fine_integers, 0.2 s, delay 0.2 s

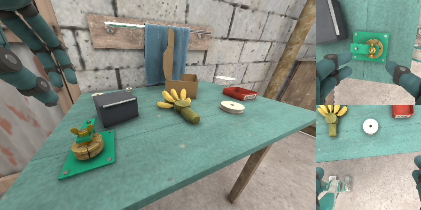R 262 -397 327, 42 1 -91, 5 -100 1, 126, tips 0 -75 146, 12 74 147, -12 74 147. L 377 84 162, 17 -15 -97, -98 -13 -15, 48, tips 0 34 145, 12 -31 146, -12 -31 146. Base. Head -15 26. Camera 186 -24 202, 87 -24 -43, -26 -97 0
26207,-39710,32712,30652,778,6814,12610,0,-7488,14559,1152,7362,14674,-1152,7362,14674,37693,8379,16151,23323,-20700,3565,4783,0,3374,14504,1151,-3119,14613,-1151,-3119,14613,0,0,0,-2643,4490

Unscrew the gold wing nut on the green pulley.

26209,-39708,32758,30657,779,6838,12610,0,-7487,14559,1152,7361,14675,-1152,7361,14675,37374,8196,15137,23834,-21109,3014,4970,0,3393,14579,1151,-3266,14613,-1151,-3265,14613,-6,-5,-3,-2668,4486
